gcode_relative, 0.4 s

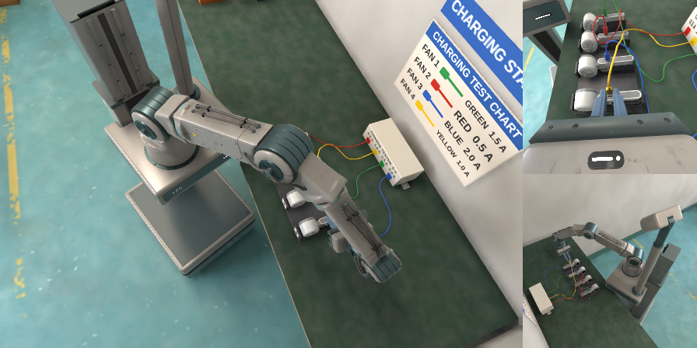R 537 228 90, -70 25 -67, 34 94 -1, 11. Base. Camera 592 -162 991, -30 32 -90, 65 76 6

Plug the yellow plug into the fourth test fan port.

G91 G1 X0.6 Y-1.1 Z-8.2 A0.7 B-0.3 C0.0 S0.1
